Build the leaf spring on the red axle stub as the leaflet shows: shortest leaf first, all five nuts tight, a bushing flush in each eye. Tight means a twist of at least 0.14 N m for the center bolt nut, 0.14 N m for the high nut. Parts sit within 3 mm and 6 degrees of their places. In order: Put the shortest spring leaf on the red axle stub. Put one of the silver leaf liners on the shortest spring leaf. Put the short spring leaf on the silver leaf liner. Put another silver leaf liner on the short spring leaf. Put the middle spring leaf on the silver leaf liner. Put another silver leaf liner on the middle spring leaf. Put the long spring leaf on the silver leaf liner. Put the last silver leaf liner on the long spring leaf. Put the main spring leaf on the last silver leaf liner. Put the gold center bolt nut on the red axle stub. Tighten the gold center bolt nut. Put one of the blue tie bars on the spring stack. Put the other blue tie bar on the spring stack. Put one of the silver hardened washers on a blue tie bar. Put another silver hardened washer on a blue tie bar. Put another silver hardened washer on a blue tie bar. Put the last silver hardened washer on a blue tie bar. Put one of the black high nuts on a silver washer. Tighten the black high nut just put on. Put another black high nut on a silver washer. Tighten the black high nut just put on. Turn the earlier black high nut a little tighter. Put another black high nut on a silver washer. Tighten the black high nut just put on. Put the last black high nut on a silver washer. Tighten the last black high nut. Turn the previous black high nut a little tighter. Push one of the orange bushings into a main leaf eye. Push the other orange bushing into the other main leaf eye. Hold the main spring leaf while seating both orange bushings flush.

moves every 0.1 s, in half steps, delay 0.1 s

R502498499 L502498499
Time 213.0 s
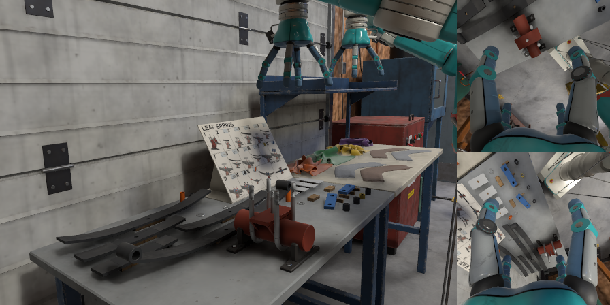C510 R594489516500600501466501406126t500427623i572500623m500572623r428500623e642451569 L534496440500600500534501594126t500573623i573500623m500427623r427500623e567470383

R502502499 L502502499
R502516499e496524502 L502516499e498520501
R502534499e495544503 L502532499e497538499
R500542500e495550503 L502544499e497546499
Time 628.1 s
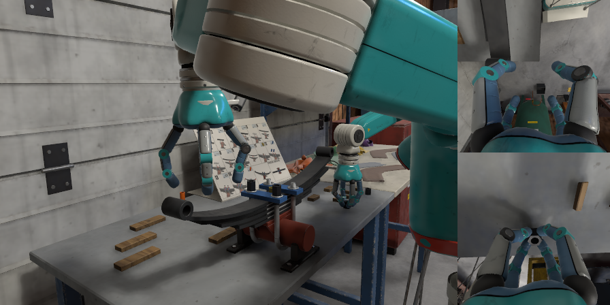C510 R590585513500600500600500504016t500486623i516500623m500516624r488500623e653512543 L489531374500600500600500510077t500545623i545500623m500455623r455500623e507490305

R500386500m501487494r511500494
R500374500t500509496i487500494m501487494
R500372500t500510495i486500493m501485493r512500493e509432495
R501368502i485500493m501485493r513500493
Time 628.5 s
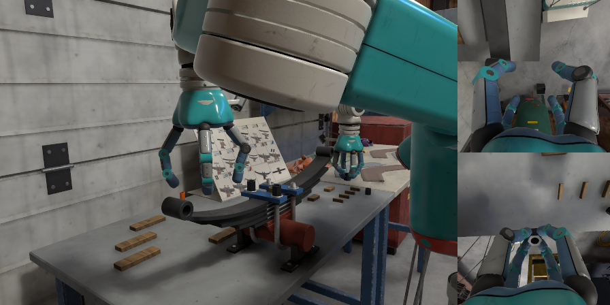C510 R590562513500600500600500504016t500487623i516500623m500516623r488500623e655502543 L489531374500600500600500510077t500545623i545500623m500455623r455500623e507490305

R499372498499496498500m501485492
R487382490499480498500m501485493
R474398480500460500500m501485493
R455438467500434500500m501485493
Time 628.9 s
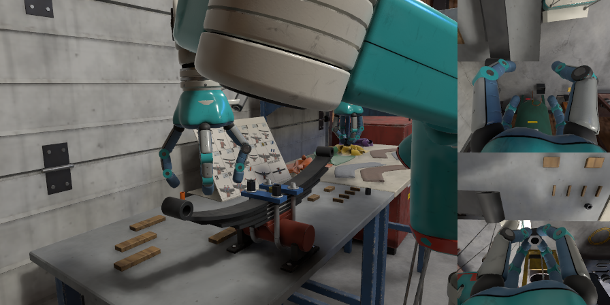C510 R588536512500600500599500515015t500487623i516500623m500515623r488500623e655490542 L490531374500600500600500510077t500545623i545500623m500455623r455500623e507489305

R440478456500414500500m501485492
R437494451498404501500m501485492
R437496451498402501500m502485492e410514491
R437498451500402503500m502486493r512500494
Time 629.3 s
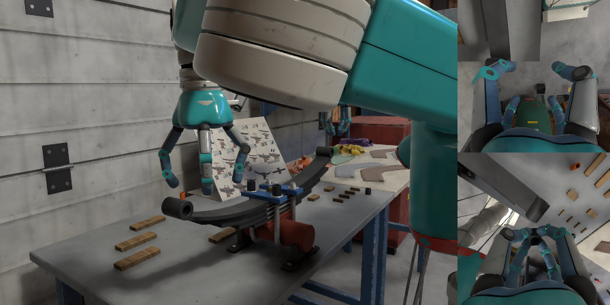C510 R575530502500600499568500573015t500487623i516500623m500515623r488500623e637492542 L489531374500600500600500510077t500545623i545500623m500455623r455500623e507489305

R437498451500404503500m502486493e415508479
R437498451500404500500m502486493e422492474
R437496451501402502500m502486492e422492468
R438494450500402503500m502486493e427506467
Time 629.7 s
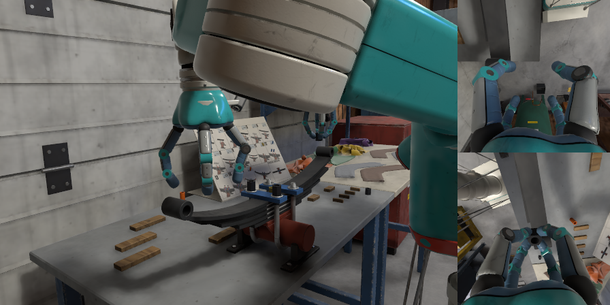C510 R561531492501600500501500600015t500487623i516500623m500515623r488500623e618492537 L489531374500600500600500509077t500545623i545500623m500455623r455500623e507490305

R438496450498402501500i485500492m502486493e434490464
R437498451500402503500m502486493e439484460
R437496451500402503500m502486493
R437496451500402503500m502486493
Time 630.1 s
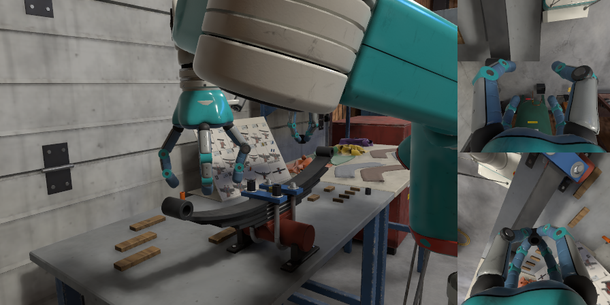C510 R546531480501600500432501574015t500487623i516500623m500515623r488500623e602491528 L489531374500600500600500510077t500545623i545500623m500455623r455500623e507490305

R437496451500402503500m502486493
R437496451500402503500m502486493
R439496451500402503500m502486493
R439504451501402502500m503486493
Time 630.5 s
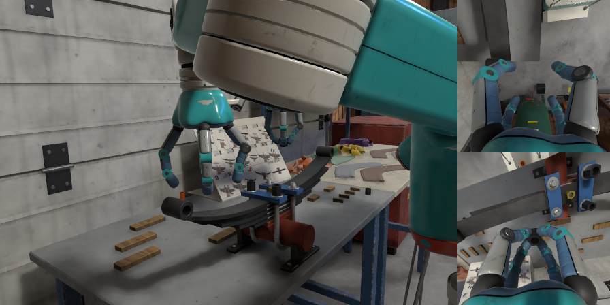C510 R532531470500600499400500508015t500487623i516500623m500515623r488500623e588492517 L489531374500600500600500510077t500545623i545500623m500455623r455500623e507490305

R442514454501410502500m503486493
R461538468500438503500m503486493r511500494
R482558484498466501500t501510495m503486493
R496550495t501510495m503486493
